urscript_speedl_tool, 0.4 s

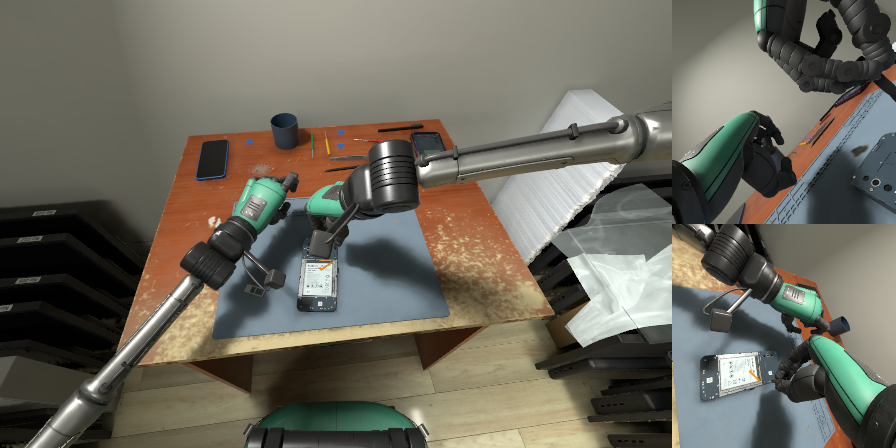R -6 413 279, 10 99 0, -75 8 66, 0, tips 13 38 124, 21 48 122, 4 54 123, -9 33 67, -19 34 62. L -94 434 401, 26 63 73, -38 76 -52, 10, tips 17 -29 107, 18 -65 108, 6 -43 74, -10 -40 66, -21 -40 60. Base. Head 0 44. Camera 1258, 0 80 60, 100 0 0

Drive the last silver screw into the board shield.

speedl(in_tool([0.001, 0.004, 0.002, 0.03, 0.04, 0.37]), a=5) # right
rq_move(254) # right
set_thumb([0.000, 0.000, 0.000]) # right
set_index([0.000, 0.000, 0.000]) # right
set_middle([0.000, 0.000, 0.000]) # right
set_ring([0.000, 0.000, 0.000]) # right
set_little([0.000, 0.000, 0.000]) # right
speedl(in_tool([0.000, 0.000, 0.000, 0.00, 0.00, 0.00]), a=5) # left
rq_move(228) # left
set_thumb([0.000, 0.000, 0.000]) # left
set_index([0.000, 0.000, 0.000]) # left
set_middle([0.000, 0.000, 0.000]) # left
set_ring([0.000, 0.000, 0.000]) # left
set_little([0.000, 0.000, 0.000]) # left
set_base([0.000, 0.000, 0.000])
set_head([0.00, 0.00])
